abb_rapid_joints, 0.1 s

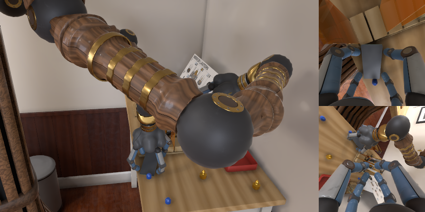R joints 87 76 -96 111 124 -80 -38, 493 -328 292, -17 75 -64, 59 60 54, 30, tips 0 -25 179, 24 0 179, 0 25 179, -24 0 179. L joints -8 68 -110 101 59 -87 -67, 389 -191 28, 16 14 -98, 99 -7 15, 99, tips 0 60 179, 59 0 179, 0 -59 179, -59 0 179. Torso joints 406. Camera -122 -893 694, 55 71 -44, 80 -60 3
T_ROB_R: MoveAbsJ [86.7,76.3,-96.2,110.7,124.3,-80.3,-38.1], vmax, fine, tool0;
T_ROB_R: g_MoveTo 30.0;
T_ROB_R: Set_thumb [0.0,-24.8,179.1];
T_ROB_R: Set_index [24.2,0.3,179.1];
T_ROB_R: Set_middle [-0.4,24.8,179.1];
T_ROB_R: Set_ring [-24.2,0.3,179.3];
T_ROB_L: MoveAbsJ [-8.0,68.0,-110.1,100.7,58.9,-87.2,-66.8], vmax, fine, tool0;
T_ROB_L: g_MoveTo 99.1;
T_ROB_L: Set_thumb [0.0,59.6,179.1];
T_ROB_L: Set_index [58.9,0.0,179.0];
T_ROB_L: Set_middle [0.5,-59.1,178.8];
T_ROB_L: Set_ring [-58.8,0.2,178.9];
Set_torso [406.5];

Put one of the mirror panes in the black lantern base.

T_ROB_R: Set_index [24.5,0.3,179.1];
T_ROB_R: Set_middle [-0.3,24.7,179.2];
T_ROB_R: Set_ring [-24.7,0.3,179.3];
T_ROB_L: MoveAbsJ [-8.0,68.0,-110.1,100.7,58.8,-87.2,-66.7], vmax, fine, tool0;
T_ROB_L: g_MoveTo 88.4;
T_ROB_L: Set_thumb [0.0,53.6,179.1];
T_ROB_L: Set_index [53.9,0.0,179.0];
T_ROB_L: Set_middle [-0.5,-54.1,178.8];
T_ROB_L: Set_ring [-53.8,0.2,178.9];
